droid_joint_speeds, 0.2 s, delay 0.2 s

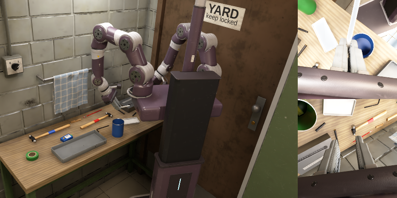R joints -20 23 48 91 84 33 -89, 381 55 221, 1 57 -82, -50 71 49, 32. L joints 44 29 43 107 42 35 -31, 251 255 186, -3 -57 -82, -83 47 -29, 8. Torso joints 865. Base. Camera -1143 556 1011, 84 -29 -47, -27 -96 11

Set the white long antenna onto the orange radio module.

[0.14, -0.09, 0.17, 0.17, 0.33, 0.30, 0.34, 0.66, -0.74, 0.52, -0.20, -0.25, 0.82, 0.27, 0.89, 1.00, 0.026, 0.000, 0.000, 0.00]
